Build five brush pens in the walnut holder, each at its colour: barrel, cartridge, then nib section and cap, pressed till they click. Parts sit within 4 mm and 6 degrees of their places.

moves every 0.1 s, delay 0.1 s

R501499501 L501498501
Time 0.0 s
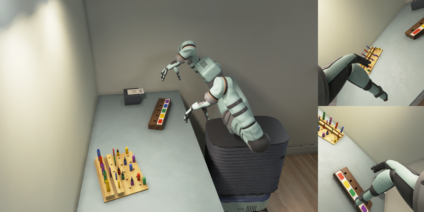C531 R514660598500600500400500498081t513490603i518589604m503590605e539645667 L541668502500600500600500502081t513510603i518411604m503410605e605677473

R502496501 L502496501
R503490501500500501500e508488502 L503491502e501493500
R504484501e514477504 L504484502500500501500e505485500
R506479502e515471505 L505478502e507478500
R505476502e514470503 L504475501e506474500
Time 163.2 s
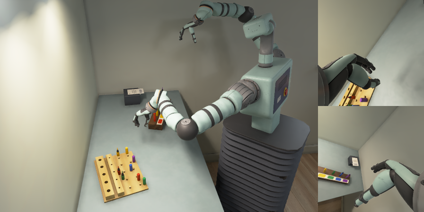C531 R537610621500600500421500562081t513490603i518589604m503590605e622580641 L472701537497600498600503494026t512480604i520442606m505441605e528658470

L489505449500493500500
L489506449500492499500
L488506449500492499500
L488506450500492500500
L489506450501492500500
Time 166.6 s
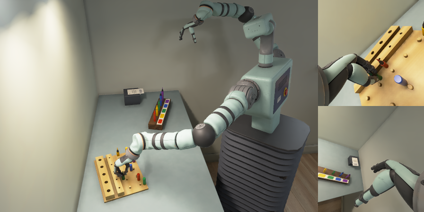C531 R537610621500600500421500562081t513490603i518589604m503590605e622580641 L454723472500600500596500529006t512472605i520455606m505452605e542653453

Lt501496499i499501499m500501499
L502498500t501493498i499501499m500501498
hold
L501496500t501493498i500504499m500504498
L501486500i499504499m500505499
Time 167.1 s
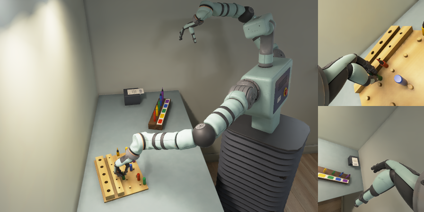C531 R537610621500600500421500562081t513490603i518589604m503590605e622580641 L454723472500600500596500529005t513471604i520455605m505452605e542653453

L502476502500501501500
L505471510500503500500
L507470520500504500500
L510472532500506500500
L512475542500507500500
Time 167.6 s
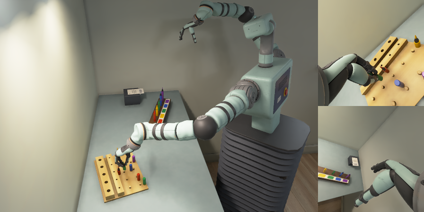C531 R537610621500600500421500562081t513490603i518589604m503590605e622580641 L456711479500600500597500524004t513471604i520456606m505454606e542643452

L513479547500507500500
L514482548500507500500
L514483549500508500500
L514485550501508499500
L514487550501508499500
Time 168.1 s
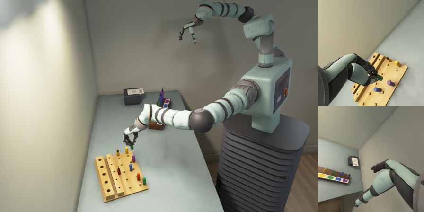C531 R537610621500600500421500562081t513490603i518589604m503590605e622580641 L463701505499600499599501510004t513471604i520456606m505454606e539638455

L515488550501508500500
L515489550500507500500
L514489550500507500500
L514490551501508500500
L514491551501508500500
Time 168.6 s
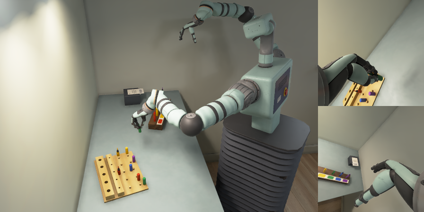C531 R537610621500600500421500562081t513490603i518589604m503590605e622580641 L471696532500600499600500496004t513471604i520456606m505454606e531648463

L514491550500507500500
L514492550500507500500
L515493551501508500500
L515493551501508500500
L514493551501507500500
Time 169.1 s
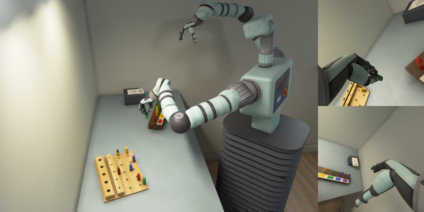C531 R537610621500600500421500562081t513490603i518589604m503590605e622580641 L479692560500600500598500481004t513471604i520456606m505454606e521658481

L514494551501507500500
L515496550500507500500
L515496550500508500500
L515497551501508500500
L515499551501507500500
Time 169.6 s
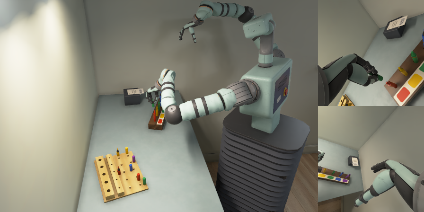C531 R537610621500600500421500562081t513490603i518589604m503590605e622580641 L487691588500600499595500468004t513471604i520456606m505454606e515663505

L514501551501507500500
L514503548501508501500
L511507537500506501500
L508509524500504500500
L505506512501503500500
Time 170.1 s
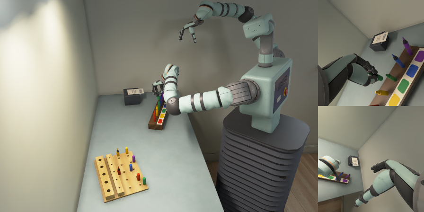C531 R537610621500600500421500562081t513490603i518589604m503590605e622580641 L494694612500600499590499456004t513471604i520456606m505454606e517665528

L502502504
L501500500
L501499500
hold
hold
hold
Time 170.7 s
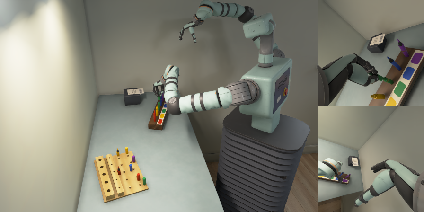C531 R537610621500600500421500562081t513490603i518589604m503590605e622580641 L495695615500600500589500455004t513471604i520456606m505454606e518667530

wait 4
L501499499
hold
hold
hold
L500501501
L499505502i500502499
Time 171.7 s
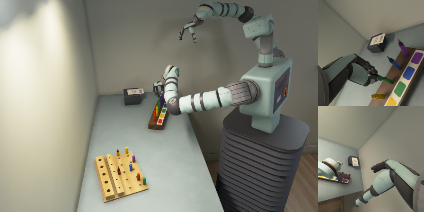C531 R537610621500600500421500562081t513490603i518589604m503590605e622580641 L495696614500600500589500455004t513471604i520456606m505454606e518667530

L500507501
L501508500
L502507500
L502504500
L502503500
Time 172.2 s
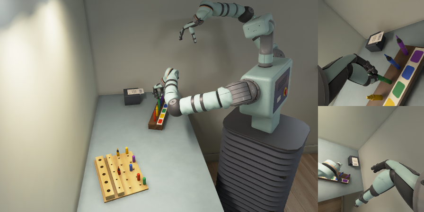C531 R537610621500600500421500562081t513490603i518589604m503590605e622580641 L494700615500600500589500455004t513471604i521456605m505454606e519669530

L503503500t500495499
Li499502500
L502499499
hold
hold
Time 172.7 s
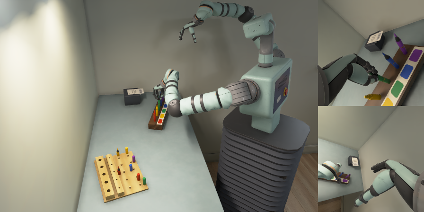C531 R537610621500600500421500562081t513490603i518589604m503590605e622580641 L495702615500600500589500455004t513471605i520456606m505454606e519670530

hold
L502502500t500494498i499503499
L502505500t500492498m499504498
L501506499i499503499
L501507499t501490497i499503499
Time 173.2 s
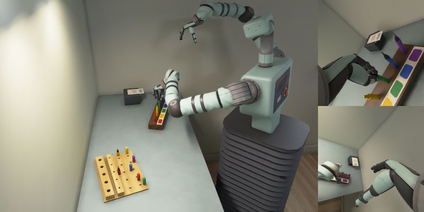C531 R538610621500600500421500562081t513490603i518589604m503590605e622580641 L495702615500600500589500455003t513471605i520457606m505455604e520670530

L501509500t501489496m500504499
L500511500i499503498
Li499505498
hold
hold
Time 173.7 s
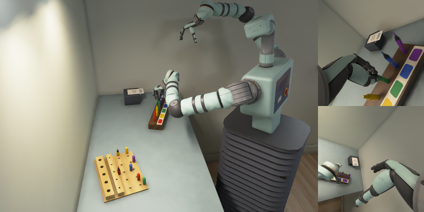C531 R538610621500600500421500562081t513490603i518589604m503590605e622580641 L495703615499600500589501455003t513472604i520458605m505456603e520670530

hold
L501506499t500494498i499502499m500501500
L501504499t500499500i500499500m500501500
L501502499t500501500i500499500m500499500
L502500499t500502500i500498500m500498500
L502499499t500502500i500497500m500497501
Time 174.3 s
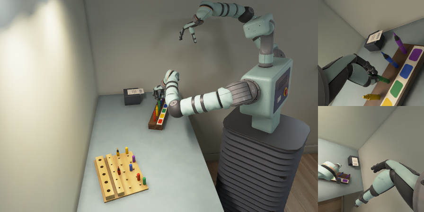C531 R537610621500600500421500562081t513490603i518589604m503590605e622580641 L495703615500600500589500455005t513474605i520457605m505455602e520670530

L501497499t500503500i500497500m500496501
L501491499t500508500i500486500m500488502
L501485500t500505500i500483500m501485502
L502479500i500489500m501492501
L501476497
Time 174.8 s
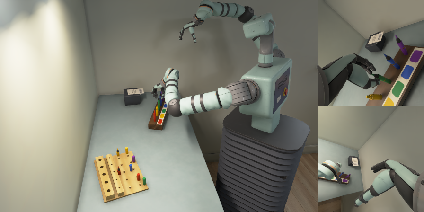C531 R537610621500600500421500562081t513490603i518589604m503590605e622580641 L495699615500600500589500455025t513480605i520443605m505442605e519669530

L495482486500498500500
L488491473500496500500t500499500i500501500
L483497462500495500500m500500501
L479501455500494500500
L478504453500493500500
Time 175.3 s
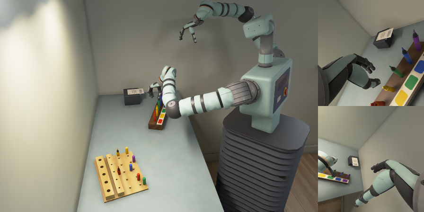C531 R537610621500600500421500562081t513490603i518589604m503590605e622580641 L488693602500600500592500460025t513479605i520442605m506442605e516666522

L479505454500493500500
L479505454499494500500
L479506454499494500500
L479506454499493500500
L479507455500494500500
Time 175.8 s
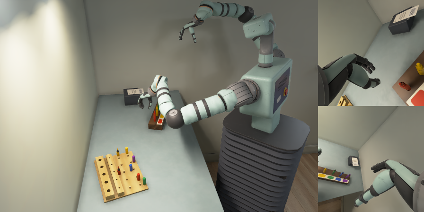C531 R537610621500600500421500562081t513490603i518589604m503590605e622580641 L475697576500600500596500472025t513479605i520442605m506442606e517665500

L479507455500494500500
L479507454499493501500
L480508454499493501500
L480508455500494500500
L479508455500494500500
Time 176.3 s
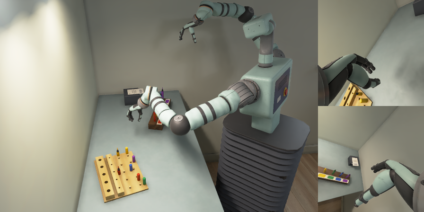C531 R537610621500600500421500562081t513490603i518589604m503590605e622580641 L463702554500600500599500483025t513479605i520442605m506442606e521662483

L479509455500493500500
L479510455500493501500
L480510455499494501500
L480511455499494500500
L481512457500494500500
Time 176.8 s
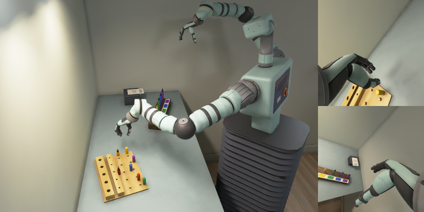C531 R537610621500600500421500562081t513490603i518589604m503590605e622580641 L449709526500600500600500496025t513479605i520442605m506442606e526660474

L485512467500495501500
L490511478499496501500
L496510489
L501508497
L502505500
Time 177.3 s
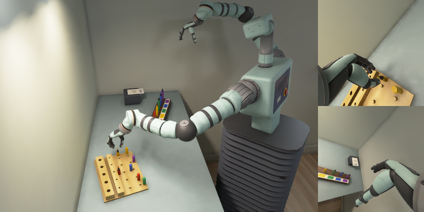C531 R537610621500600500421500562081t513490603i518589604m503590605e622580641 L442716513500600500600500503025t513479605i520442605m506442606e527662472

L501502501
L501500501
L502499500
L502499500
hold
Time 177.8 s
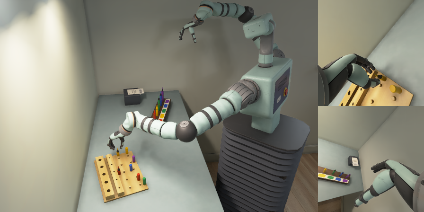C531 R537610621500600500421500562081t513490603i518589604m503590605e622580641 L442718513500600500600500503025t513479605i520442605m506442606e527663473

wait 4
L502497501
hold
hold
hold
L501506500t500495500i500504501m500506500
L501513501
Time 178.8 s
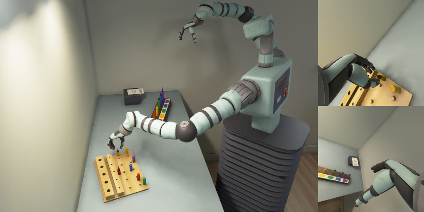C531 R537610621500600500421500562081t513490603i518589604m503590605e622580641 L442718514500600500600500503025t513479605i520442605m506442606e527663473

L502512501t500495500i500505500m500506500
L502507500t500495500i500507500m500506500
Lt500495500i500507500m500506500
Lt500495500i500507500m500506500
Lt500495500i500508499m500506499
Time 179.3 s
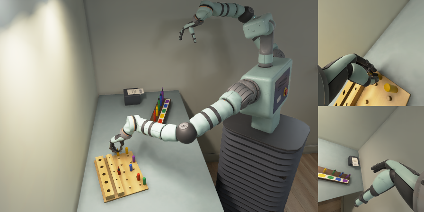C531 R537610621500600500421500562081t513490603i518589604m503590605e622580641 L442723514500600500600500503009t513472605i520450606m506451606e527666474

Lt500497499i500503499m500502499
Lt500494497i499502498m499503497
Lt500493497i499501499m499503498
Lt500495498m500502499
L501496501t500496499
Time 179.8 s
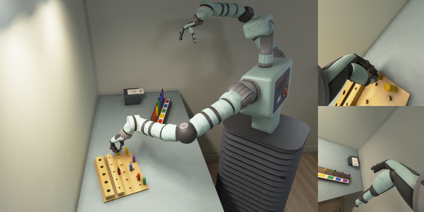C531 R537610621500600500421500562081t513490603i518589604m503590605e622580641 L442723514500600500600500503005t513470604i520453605m505454605e527666474

L502487500t500497499
L503477501
L506473509500502500500
L512473519500505500500
L517475530500507500500
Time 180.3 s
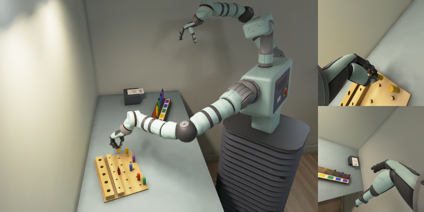C531 R537610621500600500421500562081t513490603i518589604m503590605e622580641 L443716515500600500600500501005t513471604i520453606m506453605e527662472

L522478538500508500500t501495499
L524481541500508500500i499503499
L524483543501508499500
L525484543501508499500
L525486543500508500500
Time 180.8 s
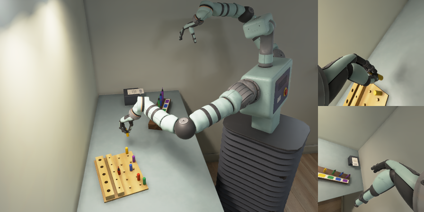C531 R537610621500600500421500562081t513490603i518589604m503590605e622580641 L454705535500600500599500487005t513470604i520453606m506453605e525660474

L525487544500508500500
L525488543500508500500
L525488543501508500500
L525489544501508499500
L525490544500508499500
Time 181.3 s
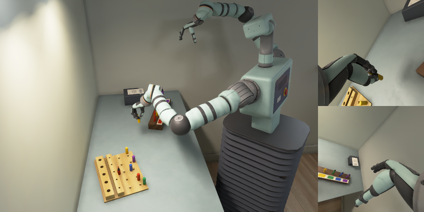C531 R537610621500600500421500562081t513490603i518589604m503590605e622580641 L468699559499600500596501472005t513470604i520453606m506453605e521662484

L525490544500508500500
L526491544500508500500
L526492544500508500500
L525493544501508500500
L524495542501508500500
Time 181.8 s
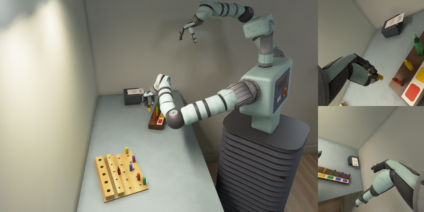C531 R537610621500600500421500562081t513490603i518589604m503590605e622580641 L482695583500600499591500458005t513470604i520453606m506453605e517665501

L520499533500507500500
L515502523500505500500
L509501513
L504500505501501500500
L502499501t500496499i500502499
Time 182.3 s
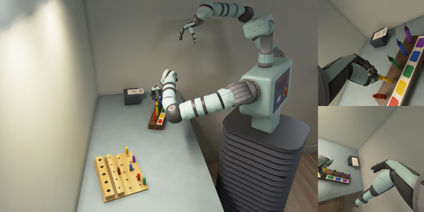C531 R537610621500600500421500562081t513490603i518589604m503590605e622580641 L492695599500600500586500449005t513470604i520453606m506453605e516667513

L502499501
hold
hold
hold
hold
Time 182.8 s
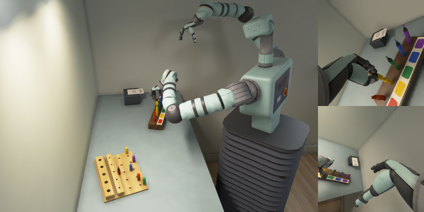C531 R537610621500600500421500562081t513490603i518589604m503590605e622580641 L492695599500600500586500448005t513470604i520453605m506453605e517668514

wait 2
L502501500499500505500
L502504500498500508500
L502507500498500506500
L502508500t501495499
L502507500
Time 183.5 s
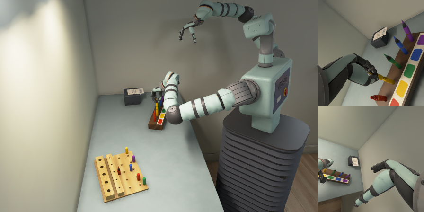C531 R537610621500600500421500562081t513490603i518589604m503590605e622580641 L492698599492600498585506448005t513470604i520453605m506453605e517669514

L501505500
L501504500i499503499
L502503500
Lt500495498
L501499500
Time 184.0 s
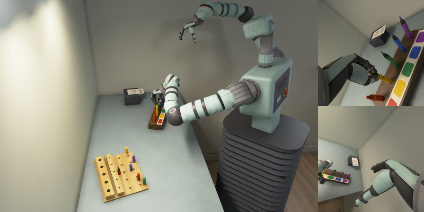C531 R537610621500600500421500562081t513490603i518589604m503590605e622580641 L492702599492600498585506448005t513470605i520453605m506453605e518671514

hold
hold
L502501500t501494498m499503498
L502504499t501491497i499505498m499504498
L501505499
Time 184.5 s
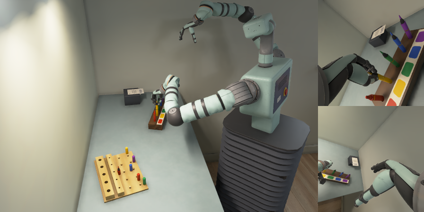C531 R537610621500600500421500562081t513490603i518589604m503590605e622580641 L492702599492600498585506448004t513470604i520453605m505454605e518671514

L501507500
L501509500
L501510499m500502500
hold
hold
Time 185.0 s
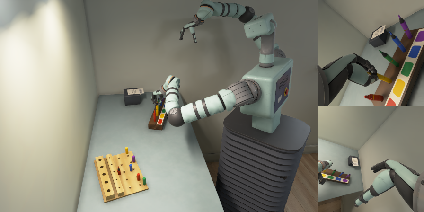C531 R538610621500600500421500562081t513490603i518589604m503590605e622580641 L492703599491600499585507448003t513469604i520454605m505455603e518672513

hold
hold
L500512500t500490497i499505499m500503500
L500514500t500488496i499506498m500504499
L501514500
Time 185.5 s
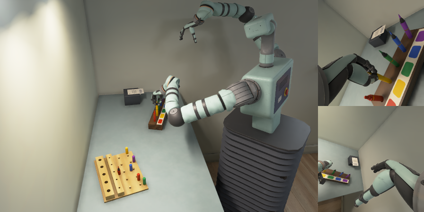C531 R538610621500600500421500562081t513490603i518589604m503590605e622580641 L492703599491600499585507448002t514469604i520454605m505455603e518672514

Li498506498
hold
L500514499
hold
L501513499t500491497i499505498m500503500
L501509499t500497499i500502499m500501500
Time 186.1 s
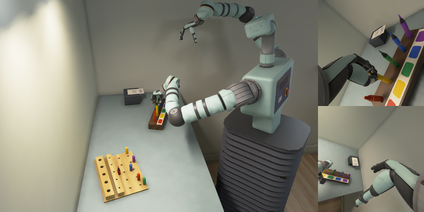C531 R538610621500600500421500562081t513490603i518589604m503590605e621581641 L492703599491600499585507448002t513469604i520454605m505455602e519672514

L501505499t500501500i500499500m500499500
L501503500t500501500i500498500
L501500500t500502500i500498500m500498500
L502499499t500503500i500497500m500497500
L502497499t500507500i500492500m500493501
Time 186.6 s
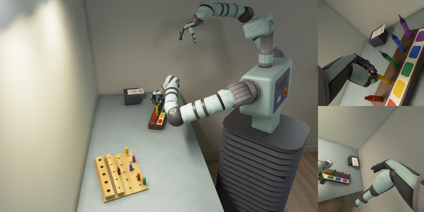C531 R537610621500600500421500562081t513490603i518589604m503590605e622580641 L492703599492600498585506448006t513471604i520453605m505454602e518672514

L502491500t500510501i501487500m500488502
L502484500t500506501i500488500m501487502
L502478500i499495501m501494502
L501476498i499500500m501499501
L496482485500497500500i500502500
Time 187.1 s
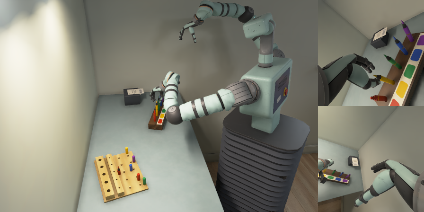C531 R537610621500600500421500562081t513490603i518589604m503590605e622580641 L492696599492600498585506448027t513480605i520440605m505440605e517669514

L491490471500495500500m500501500
L488497460501493499500i500501500
L486501453501492499500
L485503451500491499500
L485505451500491499500
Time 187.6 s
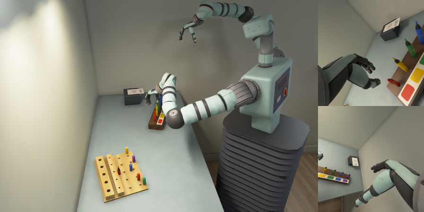C531 R537610621500600500421500562081t513490603i518589604m503590605e622580641 L485693580493600499591506459026t513480605i520442605m506442605e517666500

L485505451500491499500
L485505451500491499500
L484505452500491499500
L484506452500491500500
L485506451500492500500
